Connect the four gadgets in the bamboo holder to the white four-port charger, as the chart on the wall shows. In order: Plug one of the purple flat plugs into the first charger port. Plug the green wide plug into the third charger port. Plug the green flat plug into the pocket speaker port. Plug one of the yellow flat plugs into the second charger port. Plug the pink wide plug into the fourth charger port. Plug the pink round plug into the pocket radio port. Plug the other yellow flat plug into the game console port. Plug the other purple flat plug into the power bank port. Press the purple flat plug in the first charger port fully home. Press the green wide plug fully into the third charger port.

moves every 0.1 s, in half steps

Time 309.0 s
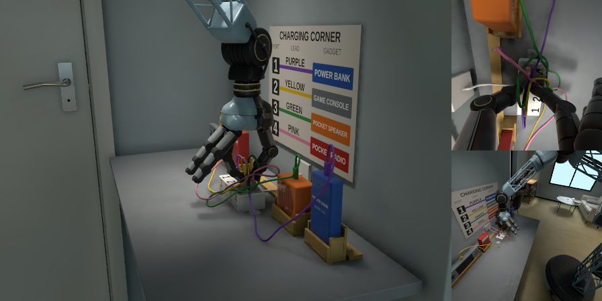C515 R516575491500600500405500469011t500481676i530625657m500516678r470625657e452432428

Rt500504500m500494500
Rt500504500m500495500
Rt500501500m500499500
R500500500t500504499i500497502m500493497r500497502
Rt500507497i500493506m500489495r500493506
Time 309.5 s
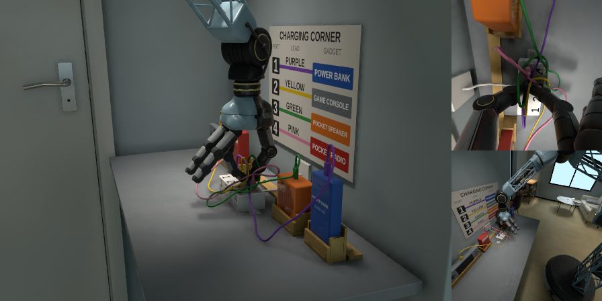C515 R516575491500600500405500469006t500484676i530624657m500513679r470624657e452432428

Ri500493506r500493506
Ri500492506m500490496r500492506
Rt500506498i500492506r500492506
Ri500492506r500492506
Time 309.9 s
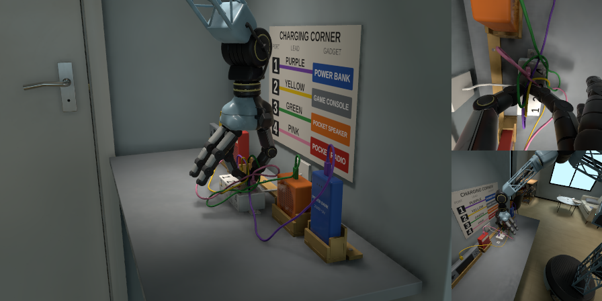C515 R516575491500600500405500469004t500485676i530615665m500512678r470615665e452432428

Ri500492505r500492505
Rt500512495i500492505m500482492r500492505
Rt500519491i500493504m500470484r500493504
Rt500524488i500492505m500464479r500492505
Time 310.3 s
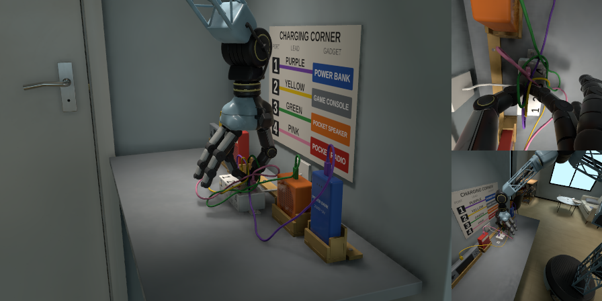C515 R516575491500600500405500469003t500485675i530606671m500511678r470606671e452433428

R500500498i500492504r500492504
R500502498i500493504r500493504
R500504498i500495502r500495502
R500506498i500496502r500496502
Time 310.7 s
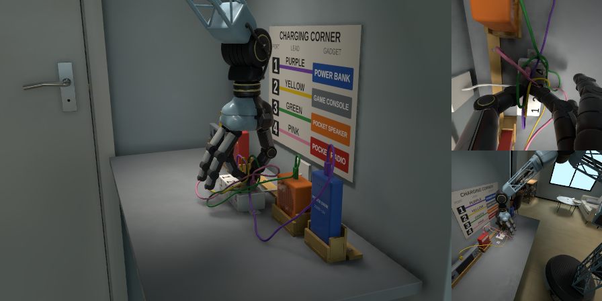C515 R516575491500600500405500469002t500486675i530598675m500511678r470598675e452433428

R500508498
R500512498
R500514498
hold
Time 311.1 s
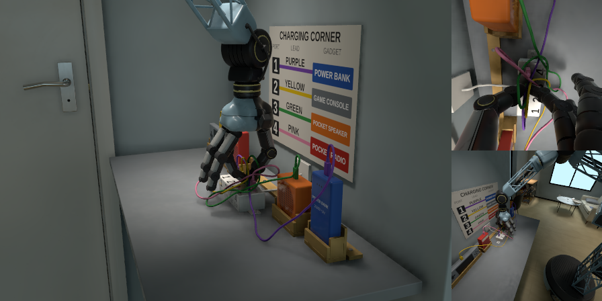C515 R516576491501600500405501469001t500486675i530595676m500511677r470595676e453433428

hold
R500512500
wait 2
R500506500
R500502500t500522489m500465480
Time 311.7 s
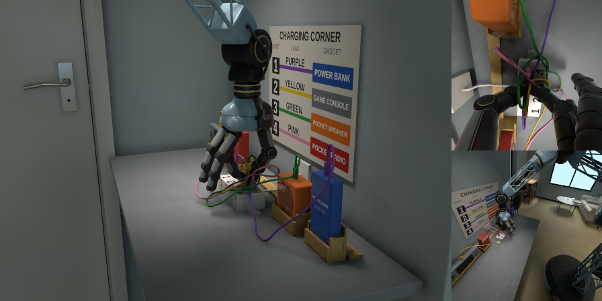C515 R516575491500600500405500469001t500486675i530595676m500511678r470595676e453433428

R500500500t500515493i500507496m500475487r500507496
Rt500501498i500517491m500494496r500518490
Rt500491501i500522486m500509500r500522486
Rt500490501i500520486m500511501r500519487
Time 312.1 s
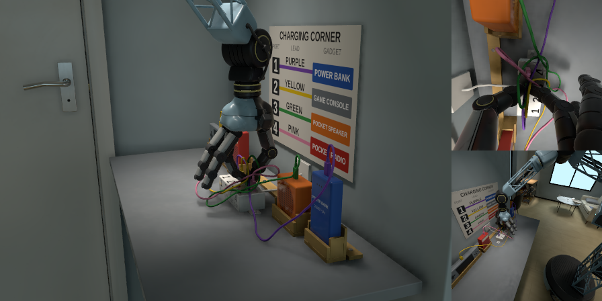C515 R516575491500600500405500469005t500484675i530609669m500513677r470609668e453433428

Rt500489501i500514489m500512501r500514489
Rt500494501i500509493m500509501
Rt500498500i500505496m500507500
Rt500499500i500503498m500506500r500503498
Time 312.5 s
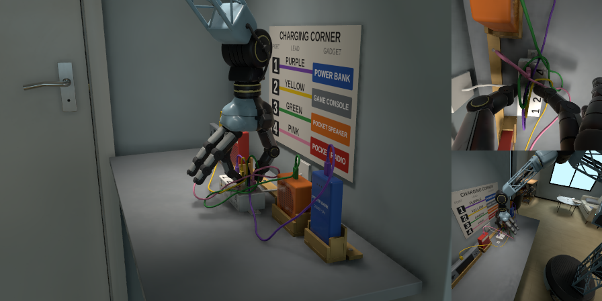C515 R516576491500600500405500469025t500475676i530623658m500524678r470623658e452433428

R498494502t500499500
R499488506m500503501
R498480511
R498474511m500499501
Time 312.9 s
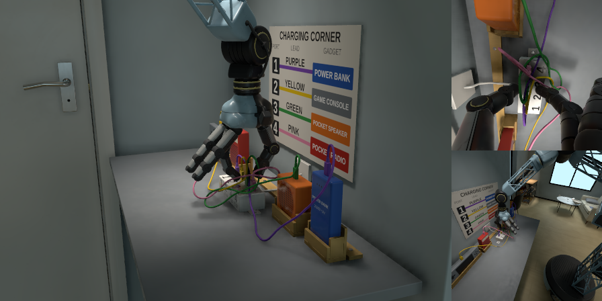C515 R516574492501600500405501469030t500475676i530625657m500528678r470625657e452432428

R499458506m500496500
R498442502
R500422500
R496412499t500498500m500500499
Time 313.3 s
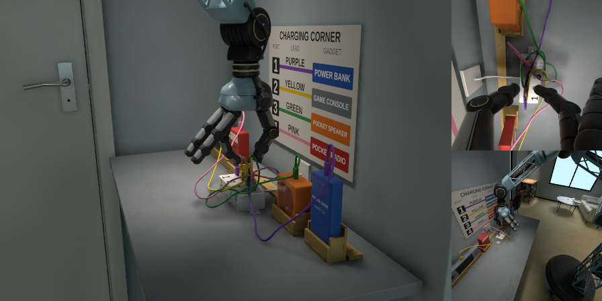C515 R515563493501600500405501469027t500474676i530625657m500525678r470625657e450425427

R484404493t500494500m500504500
R467408486t500498500m500501500
R440418478t500496500m500504500
R419432472t500495500m500506500e450408476
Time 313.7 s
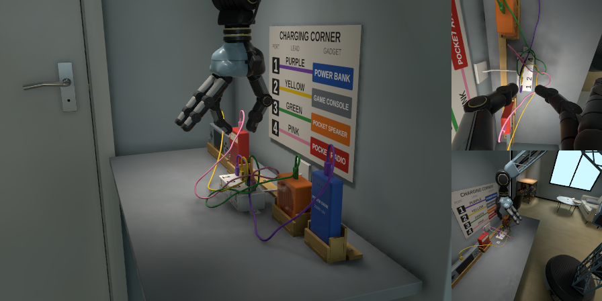C515 R509545491501600500405501469032t500471676i530625657m500526678r470625657e444409422

R403446465498502502500t500491500m500509500e446408474
R399456464e446416474
R403468465e450428478
R412478469e456442483
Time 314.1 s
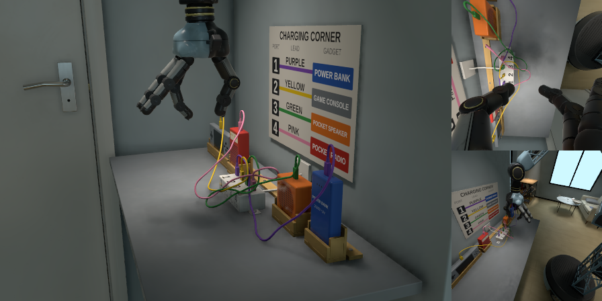C515 R490536484501600500405501470048t500463676i530625657m500535678r470625657e432391417

R432486479e467460488
R456492487e480476492
R480498492e493490495
R493500497e500498498
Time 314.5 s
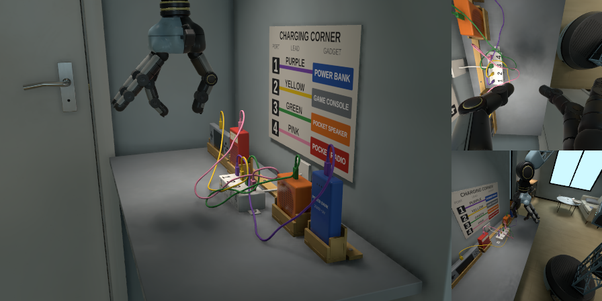C515 R480534481501600500405501470050t500462676i530625657m500535678r470625657e427385415

Re502502500
hold
hold
hold
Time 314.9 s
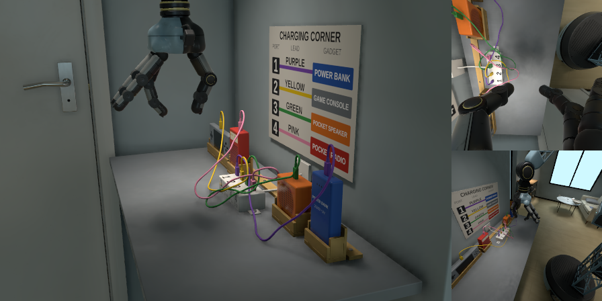C515 R479534481500600499405500470050t500462676i530625657m500535678r470625657e427385415

hold
hold
hold
hold
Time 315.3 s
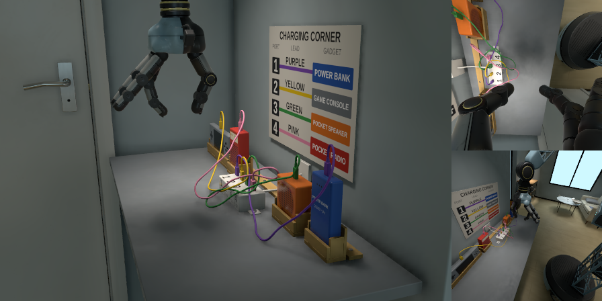C515 R479534481500600499405500470050t500462676i530625657m500535678r470625657e427385415

hold
hold
hold
hold
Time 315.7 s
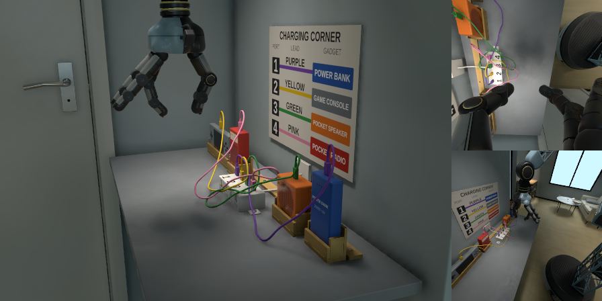C515 R479534481500600499405500470050t500462676i530625657m500535678r470625657e427385415

done
